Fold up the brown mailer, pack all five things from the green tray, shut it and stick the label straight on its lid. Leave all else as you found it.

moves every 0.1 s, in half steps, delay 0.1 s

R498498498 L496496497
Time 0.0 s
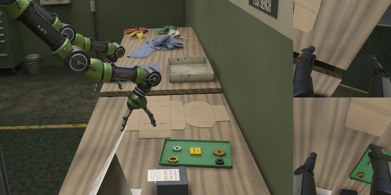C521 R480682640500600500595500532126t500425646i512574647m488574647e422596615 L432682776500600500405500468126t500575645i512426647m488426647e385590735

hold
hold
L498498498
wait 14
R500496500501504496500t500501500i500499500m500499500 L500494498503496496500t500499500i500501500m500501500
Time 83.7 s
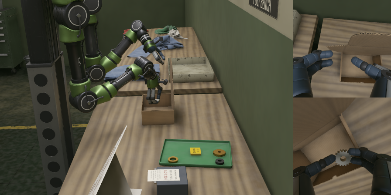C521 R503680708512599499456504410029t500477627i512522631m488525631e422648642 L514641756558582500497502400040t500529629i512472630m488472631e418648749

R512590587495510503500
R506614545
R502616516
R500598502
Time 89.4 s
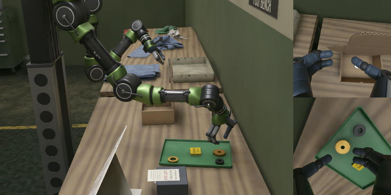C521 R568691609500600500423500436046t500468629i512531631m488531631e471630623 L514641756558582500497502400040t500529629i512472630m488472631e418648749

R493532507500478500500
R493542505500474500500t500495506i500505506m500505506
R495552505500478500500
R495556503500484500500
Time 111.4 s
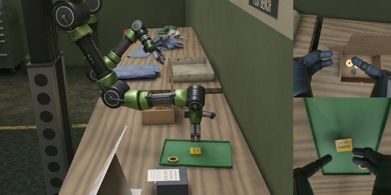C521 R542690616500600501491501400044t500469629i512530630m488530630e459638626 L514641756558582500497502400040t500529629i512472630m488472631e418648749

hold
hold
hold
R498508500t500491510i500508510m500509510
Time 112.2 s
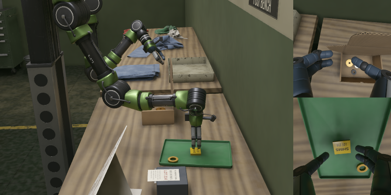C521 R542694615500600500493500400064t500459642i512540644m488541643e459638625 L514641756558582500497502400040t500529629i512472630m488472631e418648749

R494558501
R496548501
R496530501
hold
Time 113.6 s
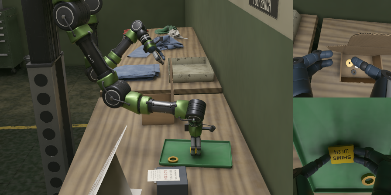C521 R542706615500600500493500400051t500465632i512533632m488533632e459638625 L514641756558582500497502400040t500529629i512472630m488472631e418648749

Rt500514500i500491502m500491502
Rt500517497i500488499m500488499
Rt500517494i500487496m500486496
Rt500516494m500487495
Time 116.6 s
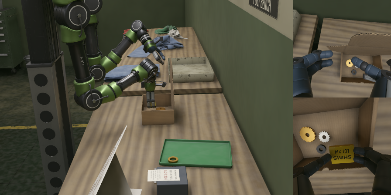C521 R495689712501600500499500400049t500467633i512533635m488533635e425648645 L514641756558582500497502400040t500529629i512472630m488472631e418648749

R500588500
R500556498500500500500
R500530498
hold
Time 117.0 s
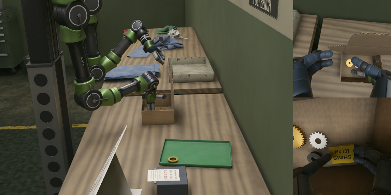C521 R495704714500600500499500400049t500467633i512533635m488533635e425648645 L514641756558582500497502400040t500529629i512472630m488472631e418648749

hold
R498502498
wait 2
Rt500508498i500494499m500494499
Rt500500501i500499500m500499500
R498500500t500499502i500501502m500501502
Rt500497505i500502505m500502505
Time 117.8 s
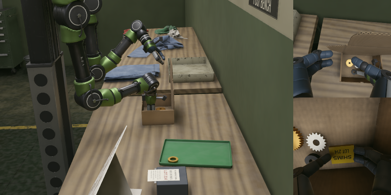C521 R495705714500600500499500400050t500466633i512534635m488534635e425648645 L514641756558582500497502400040t500529629i512472630m488472631e418648749

Rt500497505i500502505m500502505
R498504498i500502504m500502504
Rt500498503i500503504m500503504
Rt500497502
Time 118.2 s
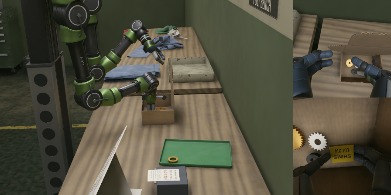C521 R495704714501600500499500400053t500465638i512535639m488535639e425648645 L514641756558581500497502400040t500529629i512472630m488472631e418648749

Rt500497502i500504503m500504503
R499510496i500505502
R499498496i500505502m500505502
R499474496t500497501i500506502m500506502
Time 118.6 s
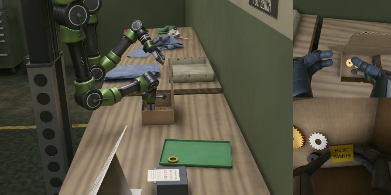C521 R495704714501600500499500400054t500464640i512535641m488535641e425648645 L514641756558581500497502400040t500529629i512472630m488472631e418648749

R498440498
R498402498i500502499m500502499
R498384486500504498500t500499499i500499498m500499498
R502388458500514498500i500499498m500499498
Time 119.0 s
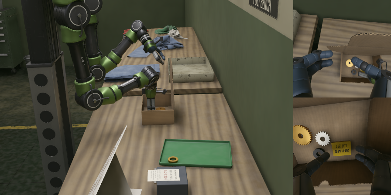C521 R495694714500600500499500400061t500461640i512540642m488540642e425648645 L514641756558582500497502400040t500529629i512472630m488472631e418648749

R509412421499526496500t500499499i500500499m500500499
R517446381497540493500
R521474353495550493500t500499500
R523490338497554493500
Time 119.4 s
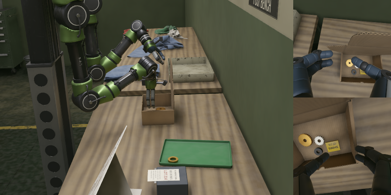C521 R497681701503600499484500401062t500460639i512539641m488539641e422648642 L514641756558582500497502400040t500529629i512472630m488472631e418648749

R524498334497556495500
R524504334499556496500
R526508334498556498500
R526512332498556500500
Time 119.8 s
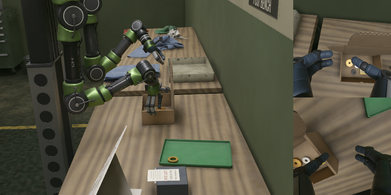C521 R501680674505600498454500411062t500460640i512539641m488539641e412648637 L514641756558581500497502400040t500529629i512472630m488472631e418648749

R528516332498556502500
R528518332500556502500
R528522334501554504500
R528524334501554504500
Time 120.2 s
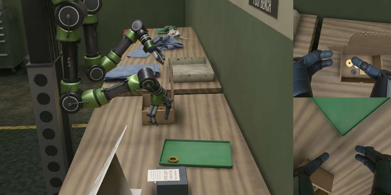C521 R506683647503600497429500429062t500460640i512539641m488539641e408648639 L514641756558582500497502400040t500529629i512472630m488472631e418648749

R528528334501552506500
R528530332501552506500
R529528337501548504500
R530524345500546498500
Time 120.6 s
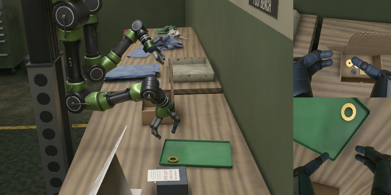C521 R511687621498600499412498453062t500460640i512539641m488539641e415648640 L514641756558582500497502400040t500529629i512472630m488472631e418648749

R524518372501536496500
R516510413499524496500
R508504455
R505500482498504498500
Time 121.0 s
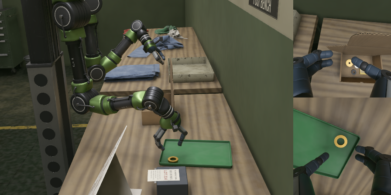C521 R515690601500600501404500471062t500460640i512539641m488539641e423648637 L514641756558582500497502400040t500529629i512472630m488472631e418648749

hold
hold
hold
R507520495500522500500t500502500i500499500m500499500
R516540490500542500500t500505499i500497499m500497499
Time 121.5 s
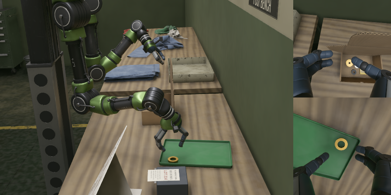C521 R515690600500600500404500471062t500460640i512539641m488539641e424648636 L514641756558582500497502400040t500529629i512472630m488472631e418648749

R520554489500550500500t500502500i500499500m500499500
R521556491498544500500t500504499i500497499m500497499
R517550494498530498500t500506498i500495499m500495499
R510542497t500507498
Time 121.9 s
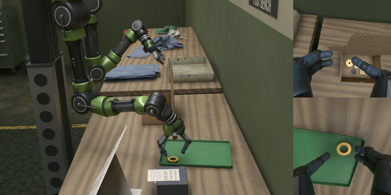C521 R518697598500600501400500494057t500463639i512537640m488537640e424648636 L514641756558582500497502400040t500529629i512472630m488472631e418648749

R506530499t500496500i500503500m500503500
R504522501t500494500i500504499m500504499
R504520501500500500500
R502522500m500504500
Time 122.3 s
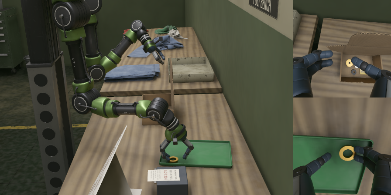C521 R520702598500600500400500501055t500464638i512536640m488535638e425648636 L514641756558581500497502400040t500529629i512472630m488472631e418648749

R502520500t500499499m500503502
Rm500503503
Rm500502504
Ri500499499m500502505
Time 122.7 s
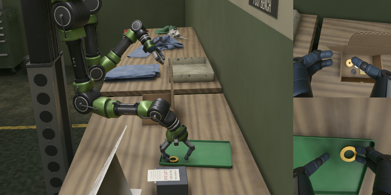C521 R521703598499600500400499501060t500461637i512539639m488538635e426648635 L514641756558581500497502400040t500529629i512472630m488472631e418648749

hold
Rm500501506
R498520502t500509492i500499500m500489496
R496524501t500512493m500485496
R498528502t500511494m500486496
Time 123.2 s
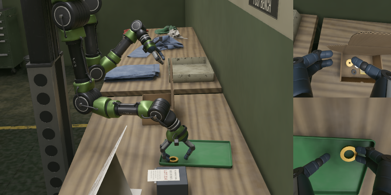C521 R521704598499600500400499501053t500466633i512538638m488535633e426648635 L513641756558581500497502400040t500529629i512472630m488472631e418648749

R498524500t500509498m500489500
R498522500m500496501
Rt500505500i500499502m500497502
Rt500502499i500495499m500501502
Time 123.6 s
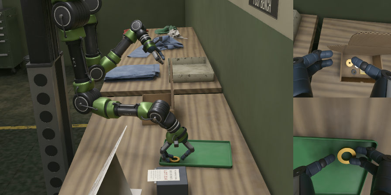C521 R521705598499600500400499501036t500477630i512538636m488522628e426648636 L513641756558581500497502400040t500529629i512472630m488472631e418648749

Rt500506497i500490497m500497501
Rt500511493i500485495m500493499
Rt500514492i500484495m500491499
Rt500510495i500489497
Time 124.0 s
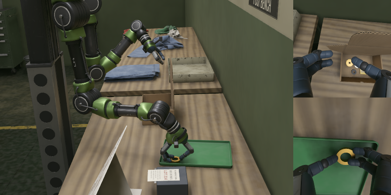C521 R521706598500600500400500501022t500484625i512531633m488517625e426648636 L513641756558581500497502400040t500529629i512472630m488472631e418648749

Ri500489495m500496502
Ri500489495
Rt500506499
Rt500504500i500490496m500501503
R503510505t500503500i500491496m500502503
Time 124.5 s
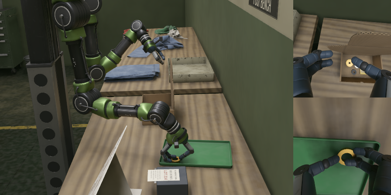C521 R521706598501600500400501501018t500486625i512532632m488512625e426648636 L514641756558581500497502400040t500529629i512472630m488472631e418648749

R511510506t500502501i500492497
R521508507t500501501m500503503
R523508507t500499502i500492498
R517508507i500493498
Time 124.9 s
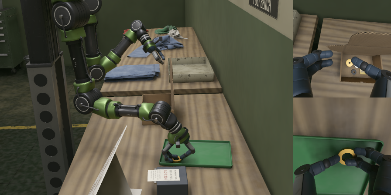C521 R523706598501600500400501501018t500487625i512534632m488512626e427648635 L513641756558581500497502400040t500529629i512472630m488472631e418648749

R510508503t500498502m500503503
Rm500504503
Rm500504504
Rt500498502i500494498
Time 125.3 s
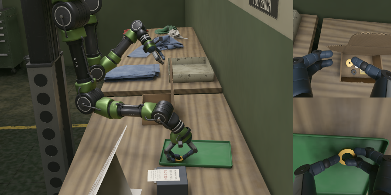C521 R525706599501600500400501501019t500487625i512534632m488512626e429647635 L514641756558581500497502400040t500529629i512472630m488472631e418648749

hold
R498506502t500496503m500506504
R498504502t500489507i500498502m500511506
R498500502t500481509i500502505m500519509
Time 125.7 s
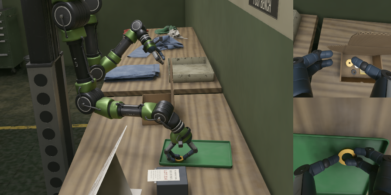C521 R525706599500600500400500501021t500484627i512533632m488513626e429647634 L514641756558581500497502400040t500529629i512472630m488472631e418648749

R498496502t500479508i500503505m500524511
R493494503i500504505m500525510
R489494505t500489503m500523508
R487492506t500493502i500501503m500519505
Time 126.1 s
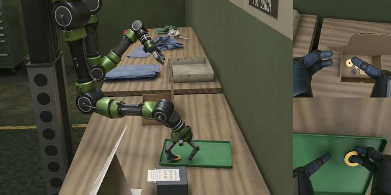C521 R526704599500600500400500501055t500463636i512538638m488532636e429647634 L514641756558582500497502400040t500529629i512472630m488472631e418648749

R485488506t500497501i500501502m500513502
R485486506t500501500i500500501m500507501
R487484506i500499499m500502500
R489486505m500497499
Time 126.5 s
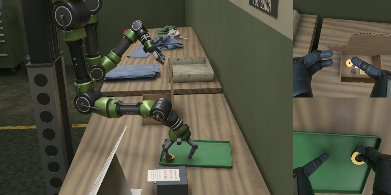C521 R524703600500600500400500501066t500460637i512539640m488547640e427648635 L514641756558582500497502400040t500529629i512472630m488472631e418648749

Rm500492499
Ri500499499m500491499
hold
hold
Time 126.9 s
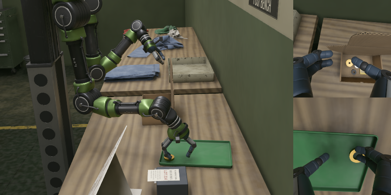C521 R523702600500600500400500501061t500461637i512537638m488540639e426648636 L514641756558582500497502400040t500529629i512472630m488472631e418648749

R498484502500494500500
R495472503500484500500
R489472505500464500500
R483482508500444500500
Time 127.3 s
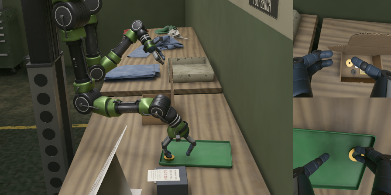C521 R522699601500600500400500496059t500461637i512537638m488538638e426648636 L514641756558582500497502400040t500529629i512472630m488472631e418648749

R479492507500428500500
R479496509500420500500
R479498509500418500500
R479498509500418500500
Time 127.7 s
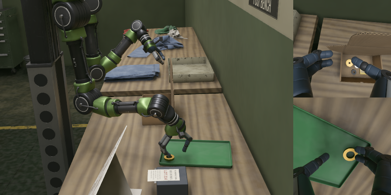C521 R519698602500600500409500459059t500461637i512537638m488538638e427648635 L514641756558582500497502400040t500529629i512472630m488472631e418648749

R479496509502418500500
R479496509502418500500
R479496509502420500500
R478498511500420500500
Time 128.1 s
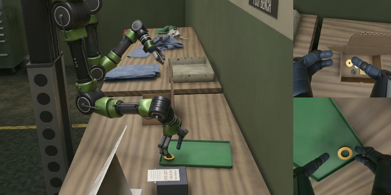C521 R516697603500600500437500422059t500461637i512537638m488538638e429647633 L514641756558582500497502400040t500529629i512472630m488472631e418648749

R480496509500422500500
R480498509500428500500
R485496506502446500500
R491496505502468500500
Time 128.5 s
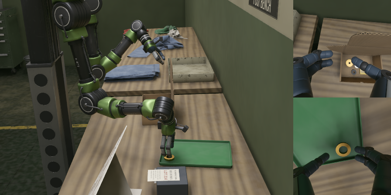C521 R513697605501600500475500403059t500461637i512537638m488538638e433647631 L514641756558582500497502400040t500529629i512472630m488472631e418648749

R494498501500484502500
hold
hold
R498498502500500500500
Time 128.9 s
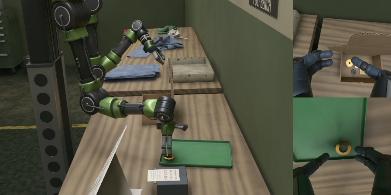C521 R512697605500600500485500401059t500461637i512537638m488538638e434646630 L514641756558582500497502400040t500529629i512472630m488472631e418648749

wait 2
R500516500
R500532502
R502544502
R502544502
